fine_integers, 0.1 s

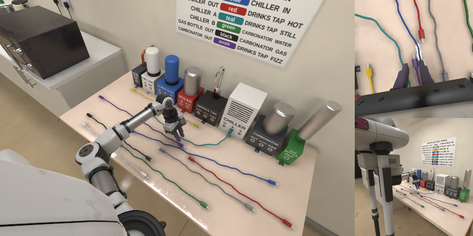R 703 190 81, 1 -42 -91, -100 -2 -1, 25. Base. Camera 267 -66 829, 54 35 -76, 57 -82 3
70290,19019,8063,20041,-19635,4497,2492,0,0,0

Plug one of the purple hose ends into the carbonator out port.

70244,18936,5428,19988,-19731,4571,2242,24,-2,-1
